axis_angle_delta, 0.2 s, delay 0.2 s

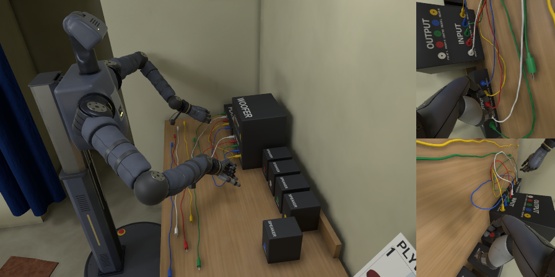R 545 -190 85, 73 -18 -66, 5 98 -21, 22, tips 15 21 124, 15 73 125, 6 43 74, -10 40 66, -22 39 60. L 506 369 79, 50 57 -65, -68 72 12, 6, tips 15 -31 124, 15 -61 125, 6 -44 74, -10 -40 66, -21 -39 59. Base. Camera 335 -1157 915, 10 84 -53, 98 -16 -7

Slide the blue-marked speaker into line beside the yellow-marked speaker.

right position: -0.9 -10.2 -1.1; rotation: -1.00 0.01 0.02 3.2; gripper: 2.3; thumb: 0.0 0.0 0.0; index: 0.0 0.1 0.0; middle: 0.0 0.0 0.0; ring: 0.0 0.0 0.0; little: 0.0 0.0 0.0
left position: -2.7 -2.4 -0.5; rotation: -0.18 -0.14 0.97 13.0; gripper: 0.7; thumb: 0.0 0.0 0.0; index: -0.1 -0.1 0.0; middle: 0.0 0.0 0.0; ring: 0.0 0.0 0.0; little: 0.0 0.0 0.0
base: 0.0 0.0 0.0
